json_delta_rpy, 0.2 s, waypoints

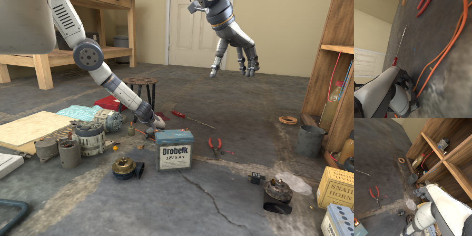R 531 8 343, 0 0 -100, 100 0 0, 96, tips 15 -12 123, 21 106 124, 4 106 125, -13 107 122, -28 104 102. L 418 346 -1, -12 48 -87, -97 -26 -1, 5, tips 17 -32 106, 18 -61 107, 6 -43 75, -10 -40 67, -21 -39 60. Camera 116 -474 441, 43 83 -37, 89 -44 4

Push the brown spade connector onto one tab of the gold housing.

{"right": {"position": {"x": 0.0, "y": 0.0, "z": -0.2}}, "left": {"position": {"x": -2.2, "y": 0.3, "z": -5.0}, "rotation": {"roll": 0.0, "pitch": 0.1, "yaw": -0.1}, "grip": 0.06, "thumb": {"thumb_x": 0.7, "thumb_y": 0.3, "thumb_z": 0.2}, "index": {"index_x": 0.0, "index_y": -0.3, "index_z": 0.3}, "middle": {"middle_x": -0.1, "middle_y": -0.3, "middle_z": -0.7}, "ring": {"ring_x": -0.1, "ring_y": 0.8, "ring_z": -0.5}, "little": {"little_x": 1.2, "little_y": 0.0, "little_z": -0.5}}}
